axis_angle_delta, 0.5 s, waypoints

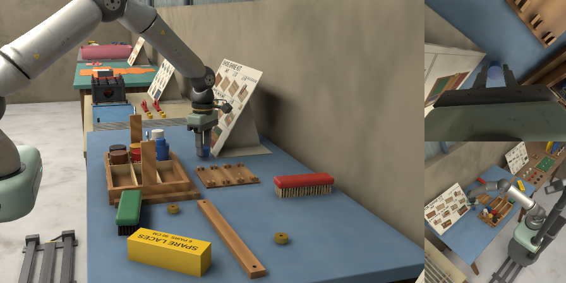R 609 206 28, 0 0 -100, -71 -70 0, 35. Base. Camera 286 -1065 441, 26 92 -28, 96 -27 0

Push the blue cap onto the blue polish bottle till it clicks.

position: -5.3 -2.8 8.0; rotation: -0.29 0.95 0.11 0.1; gripper: 2.5
base: 0.0 0.0 0.0
